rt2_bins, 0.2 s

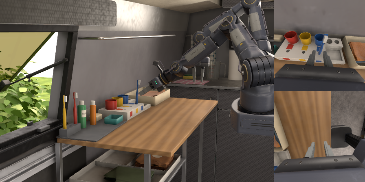R 391 -285 982, 0 0 -100, -100 0 0, 30. L 624 -54 933, 82 0 -57, -1 -100 0, 26. Base. Camera 6 1689 1239, 35 -92 -16, -94 -35 0

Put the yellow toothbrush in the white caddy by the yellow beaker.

0 128 128 128 128 128 128 185 121 132 133 128 128 128 194 128 128 128
